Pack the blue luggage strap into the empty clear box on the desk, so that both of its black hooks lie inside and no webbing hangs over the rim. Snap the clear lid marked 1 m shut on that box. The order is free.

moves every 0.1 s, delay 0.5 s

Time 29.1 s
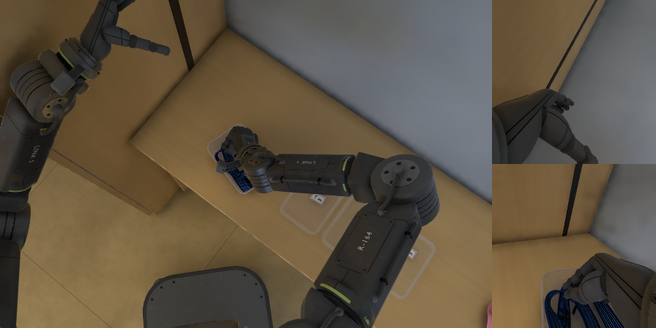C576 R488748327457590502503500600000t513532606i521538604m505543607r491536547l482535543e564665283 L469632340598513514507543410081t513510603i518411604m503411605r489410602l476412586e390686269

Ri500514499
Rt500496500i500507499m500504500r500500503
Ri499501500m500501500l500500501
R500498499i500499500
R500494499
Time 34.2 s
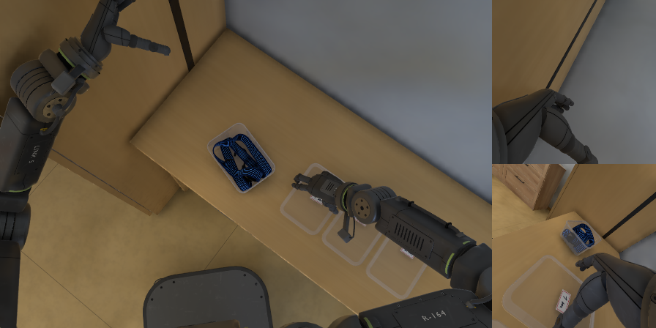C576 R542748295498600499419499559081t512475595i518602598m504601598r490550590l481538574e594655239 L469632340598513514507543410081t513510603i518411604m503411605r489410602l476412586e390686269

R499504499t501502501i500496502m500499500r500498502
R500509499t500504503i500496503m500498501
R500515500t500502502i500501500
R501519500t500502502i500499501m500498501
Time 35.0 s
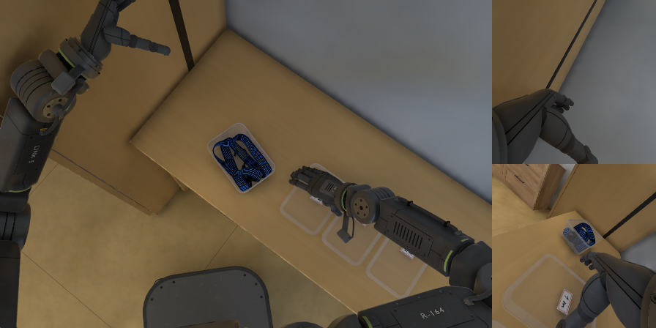C576 R542751296498600499419499559081t513472592i518607592m504609592r490607591l476601575e594655241 L469632340598513514507543410081t513510603i518411604m503411605r489410602l476412586e390686269

R493500503t500503502i500499500m500498501
R494500503t500498499i500502499m500499501
hold
hold
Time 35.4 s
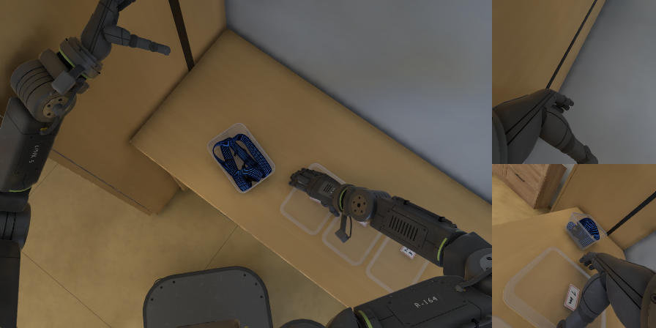C576 R542756296498600499419499559081t513473593i518604594m503608593r490607591l476601575e592657246 L469632341598513514507543410081t513510603i518411604m503411605r489410602l476412586e390686269

Rt500499499
hold
hold
R499499498
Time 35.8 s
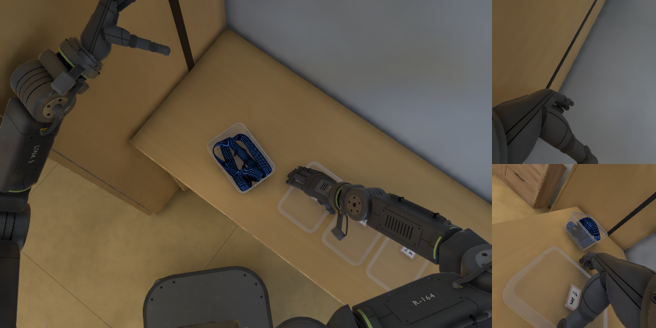C576 R540757298498600499419499559081t513473593i518606593m503606594r490607591l475601575e592658247 L469632340598513514507543410081t513510603i518411604m503411605r489410602l476412586e390685269

R501500497
R502502497
R501504498
R500505498
R499506499
R499499499
Rt500501501
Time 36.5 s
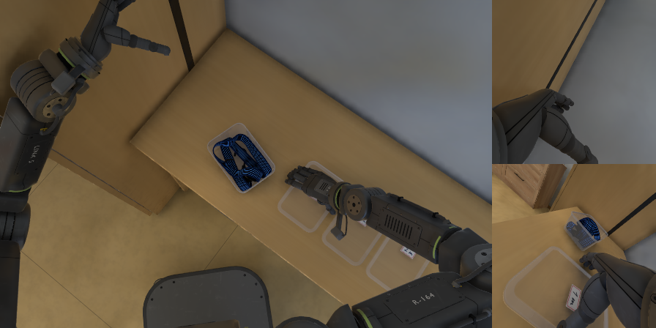C576 R540757297498600499419499559081t513472592i518606593m503606594r490607591l475601575e592658247 L469632341598513514507543410081t513510603i518411604m503411605r489410602l476412586e390685269

hold
hold
hold
hold
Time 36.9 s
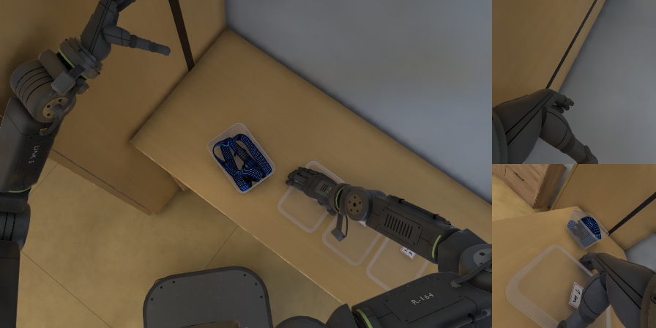C576 R540758297497600499419498559081t513472592i518606593m503607594r490607591l475601574e591659247 L469632340598513514507543410081t513510603i518411604m503411605r489410602l476412586e390685269

R500500499
Rt500503502i500496502m500497502r500496502l501497503
Rt500508505i500490506m500492506r500491506l501492507
R499501499t500512508i500488509m500488509r500488508l501489510
R499501499t500510507i500494505m500487508r500489507l500495504
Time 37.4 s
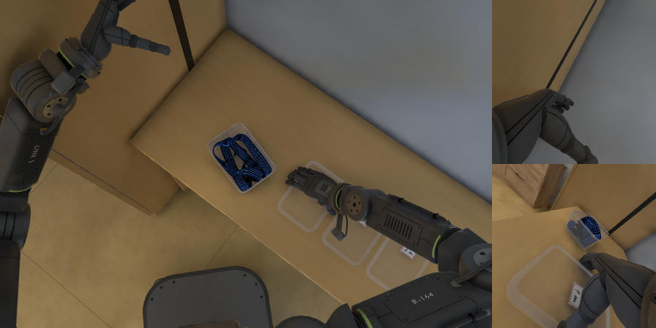C576 R540758297498600499419499559081t513472593i518606593m504607594r490607591l475602574e591659247 L469632340598513514507543410081t513510603i518411604m503411605r489410602l476412586e390685269

Rt500501501i500499501m500490506r499500500
Rt499502500i500496500m500497499r500498501l500502498
Rt499505501i500496500
Rt499506503i500492503m501494502r501498501l500500501
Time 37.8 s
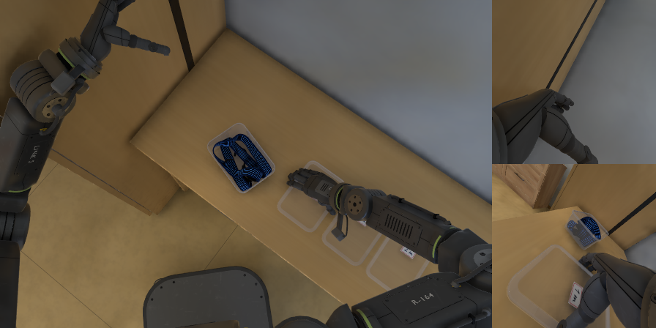C576 R540757297497600499419498559081t513475595i518601597m504606597r490601596l477593582e592659247 L469632340598513514507543410081t513510603i518411604m503411605r489410602l476412586e390685269

Rt499508504i500490505m500492504r501496501l500496503
Rt498506503
hold
Rt497506503m500492503r500498501
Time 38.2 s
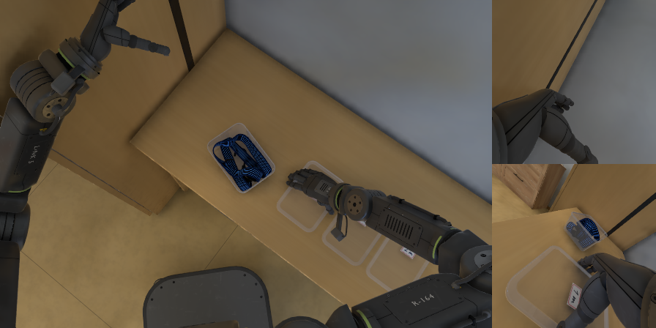C576 R540757297497600500419498559081t513476595i517601598m503604597r489601597l476593582e592659247 L469632341598513514507543410081t513510603i518411604m503411605r489410602l476412586e390685269

hold
R501502498
R501501498r500497501
R500499498m501493503
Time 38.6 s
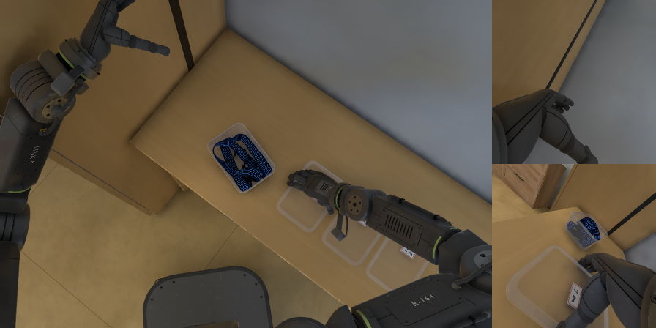C576 R540757297497600500419498559081t514477596i518601598m503604598r490600596l476589585e592659247 L469632340598512514507543410081t513510603i518411604m503411605r489410602l476412586e390685269

R500497499t497505502r500496502
R500492499
R500485499m500496502
R499471499t498505502r501495502
R498459499500499500500m500497501
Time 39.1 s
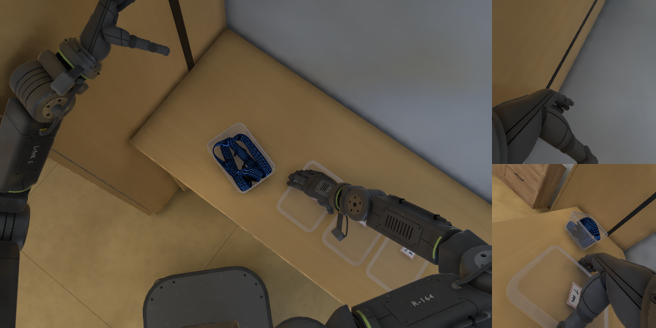C576 R540757297497600499419498559081t513478597i518601598m503603598r490601596l476589585e592658246 L468632340598512514507543410081t513510603i518411604m503411605r489410602l476412586e390685269

R494452501500495500500
R489453505500491500500
R482465509500485500500
R478479512500482500500
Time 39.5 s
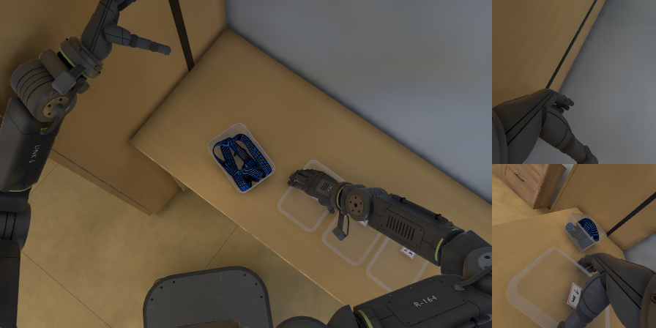C576 R541754297498600499419499559081t512478597i518601598m504602599r490601596l476589585e593656244 L469632341598513514507543410081t513510603i518411604m503411605r489410602l476412586e390685269

R475491513500479500500t498504501i500489505r500494502
R475497513500479500500
R476499512500479501500
R476500511500479501500
